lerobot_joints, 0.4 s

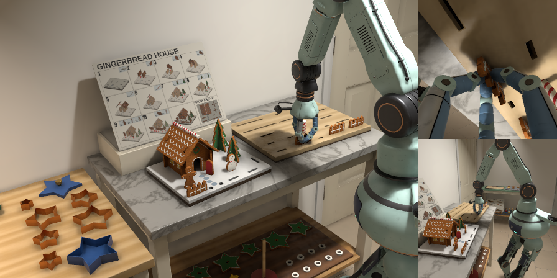R joints 42 22 128 11 25 52, 270 -254 904, 0 0 -100, -23 -97 0, 4, tips 0 -9 145, 12 7 147, -7 2 145. Torso joints 289. Camera 101 1226 1628, 30 -85 -44, -95 -31 -5
{"j1.pos": 41.5, "j2.pos": 22.0, "j3.pos": 127.7, "j4.pos": 10.6, "j5.pos": 25.5, "j6.pos": 52.2, "grip.pos": 3, "thumb_x.pos": 0.0, "thumb_y.pos": -9.3, "thumb_z.pos": 145.4, "index_x.pos": 11.7, "index_y.pos": 6.7, "index_z.pos": 146.8, "middle_x.pos": -6.5, "middle_y.pos": 1.8, "middle_z.pos": 145.0, "t1.pos": 289.3}

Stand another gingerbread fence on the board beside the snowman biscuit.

{"j1.pos": 41.8, "j2.pos": 17.6, "j3.pos": 127.1, "j4.pos": 9.1, "j5.pos": 30.4, "j6.pos": 53.7, "grip.pos": 0, "thumb_x.pos": 0.0, "thumb_y.pos": -1.6, "thumb_z.pos": 141.5, "index_x.pos": -3.6, "index_y.pos": -2.5, "index_z.pos": 138.2, "middle_x.pos": 4.5, "middle_y.pos": -3.2, "middle_z.pos": 138.0, "t1.pos": 289.3}
